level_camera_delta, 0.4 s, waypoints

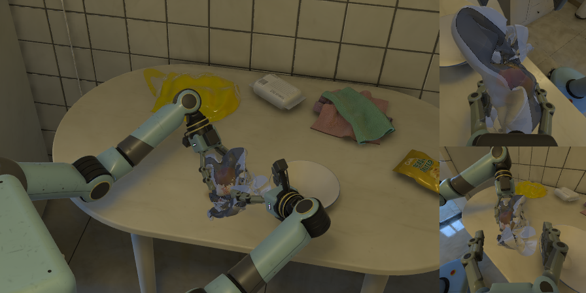R 93 1054 1008, -49 37 79, 85 1 52, 100. L 24 1134 1096, 44 72 -54, -78 0 -63, 70. Camera 1234, 1 68 73, 100 -1 0

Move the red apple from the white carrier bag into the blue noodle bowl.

R503524498512500507500 L474502520500500500492
